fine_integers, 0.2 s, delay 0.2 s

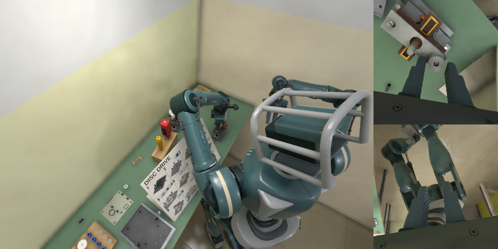R 321 -235 195, -47 18 -87, -36 -93 0, 20. L 432 16 133, -1 -3 -100, -92 39 0, 28. Base. Camera -100 368 958, 57 -18 -80, -31 -95 -1
32144,-23470,19502,-28932,5397,7743,2005,43240,1638,13342,17234,-25941,330,2816,0,0,0

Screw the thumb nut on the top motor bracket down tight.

32139,-23502,19486,-28933,5399,7734,2005,43171,1407,13551,17300,-26040,261,2816,5,-6,1
